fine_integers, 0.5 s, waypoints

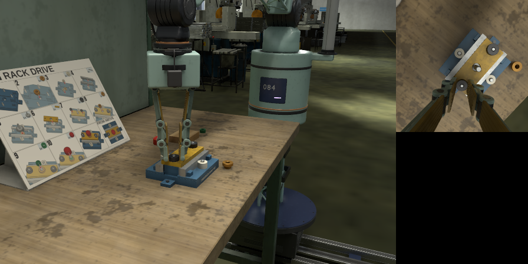R 1076 -25 82, 0 0 -100, -53 85 0, 26. Base. Camera 1848 388 401, -87 -39 -30, -41 91 1
107558,-2468,8188,-8711,30172,37,2597,0,0,0

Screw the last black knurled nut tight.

107580,-2474,8202,-9708,29871,36,3577,-5,4,1
